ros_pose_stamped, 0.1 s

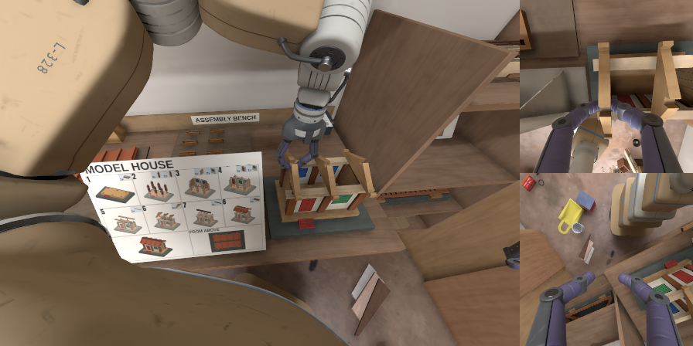R 293 -297 287, -1 0 -100, 1 100 0, 34, tips 0 -25 146, 0 25 147. L 407 82 211, -2 4 -100, 50 -86 -5, 9, tips 0 12 145, 0 -14 146. Base. Head 25 50. Camera 89 31 550, 58 27 -77, 42 -91 0
right_pose: {position: {x: 0.2931, y: -0.2966, z: 0.2870}, orientation: {x: -0.003, y: -1.000, z: -0.002, w: 0.004}}
right_gripper: {position: 0.0342}
right_thumb: {thumb_x: 0.0000, thumb_y: -0.0253, thumb_z: 0.1462}
right_index: {index_x: 0.0000, index_y: 0.0255, index_z: 0.1467}
left_pose: {position: {x: 0.4075, y: 0.0815, z: 0.2113}, orientation: {x: -0.965, y: -0.260, z: 0.002, w: 0.023}}
left_gripper: {position: 0.0091}
left_thumb: {thumb_x: 0.0000, thumb_y: 0.0119, thumb_z: 0.1450}
left_index: {index_x: 0.0000, index_y: -0.0138, index_z: 0.1458}
base: {forward: 0.0000, left: 0.0000, turn_left: 0.000}
head: {pan: 0.435, tilt: 0.873}

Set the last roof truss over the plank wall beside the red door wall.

right_pose: {position: {x: 0.2932, y: -0.2966, z: 0.2870}, orientation: {x: -0.003, y: -1.000, z: -0.001, w: 0.004}}
right_gripper: {position: 0.0343}
right_thumb: {thumb_x: 0.0000, thumb_y: -0.0256, thumb_z: 0.1462}
right_index: {index_x: 0.0000, index_y: 0.0254, index_z: 0.1467}
left_pose: {position: {x: 0.4086, y: 0.0833, z: 0.2112}, orientation: {x: -0.965, y: -0.260, z: 0.002, w: 0.023}}
left_gripper: {position: 0.0000}
left_thumb: {thumb_x: 0.0000, thumb_y: -0.0138, thumb_z: 0.1300}
left_index: {index_x: 0.0000, index_y: 0.0238, index_z: 0.1214}
head: {pan: 0.433, tilt: 0.873}
